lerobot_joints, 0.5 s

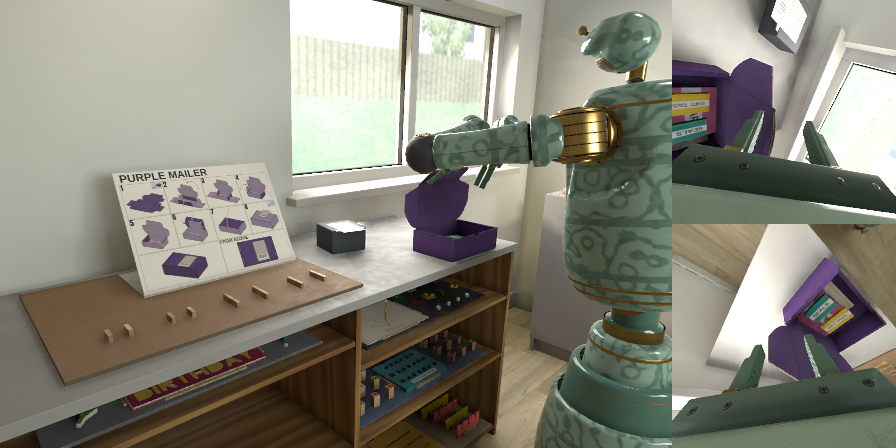R joints 84 38 -68 84 111 -96 18, 602 -180 203, 21 31 -93, -80 59 1, 56. L joints 87 30 -78 112 68 -109 27, 594 105 265, 78 3 -63, 62 10 78, 56. Torso joints 307. Base. Camera -396 1175 440, 79 -57 -23, -59 -81 1
{"right_j1.pos": 83.9, "right_j2.pos": 38.4, "right_j3.pos": -68.0, "right_j4.pos": 84.1, "right_j5.pos": 111.0, "right_j6.pos": -95.6, "right_j7.pos": 17.9, "right_grip.pos": 51, "left_j1.pos": 87.2, "left_j2.pos": 30.2, "left_j3.pos": -77.8, "left_j4.pos": 111.5, "left_j5.pos": 67.8, "left_j6.pos": -109.1, "left_j7.pos": 26.8, "left_grip.pos": 51, "t1.pos": 307.3, "forward.pos": 0.0, "left.pos": 0.0, "turn_left.pos": 0.0}

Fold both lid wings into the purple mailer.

{"right_j1.pos": 85.0, "right_j2.pos": 32.7, "right_j3.pos": -64.3, "right_j4.pos": 72.6, "right_j5.pos": 116.3, "right_j6.pos": -99.0, "right_j7.pos": -1.6, "right_grip.pos": 51, "left_j1.pos": 85.7, "left_j2.pos": 35.3, "left_j3.pos": -67.7, "left_j4.pos": 94.7, "left_j5.pos": 96.2, "left_j6.pos": -96.6, "left_j7.pos": 11.1, "left_grip.pos": 51, "t1.pos": 307.0, "forward.pos": 0.0, "left.pos": -0.1, "turn_left.pos": 0.0}
